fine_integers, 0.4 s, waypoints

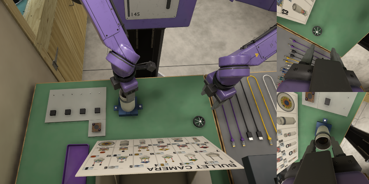R 404 -109 142, 0 0 -100, -92 -40 0, 53. L 441 200 122, 0 0 -100, -93 -36 0, 56. Base. Camera 746 -87 796, -46 3 -89, 6 100 0
40381,-10943,14237,26266,-17197,82,5272,44118,20017,12212,-25879,17802,-56,5590,0,0,0

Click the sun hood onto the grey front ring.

40396,-10938,14470,26249,-17374,6,4284,44164,19950,12257,-25881,17799,-59,5590,-44,1,-5
